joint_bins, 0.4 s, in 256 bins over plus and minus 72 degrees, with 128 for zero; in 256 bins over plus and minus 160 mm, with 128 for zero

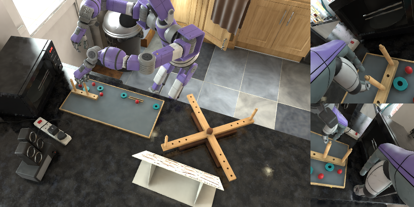R joints 120 57 -73 104 78 -82 37, 540 -221 242, 0 0 -100, 99 17 0, 15, tips 15 26 125, 15 68 126, 7 43 74, -10 40 66. L joints 121 6 -93 63 69 -68 53, 646 -65 157, 0 0 -100, -99 16 0, 13, tips 15 -27 124, 15 -67 125, 6 -43 74, -10 -40 66. Torso joints 460. Base. Camera 946 950 1345, -37 -43 -82, -77 64 1

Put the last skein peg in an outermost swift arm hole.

128 128 128 128 128 128 128 39 128 128 128 128 128 128 128 128 128 128 128 128 127 128 128 128 127 129 129 34 128 128 128 128 128 128 128 128 128 128 128 128 128 128 128 128
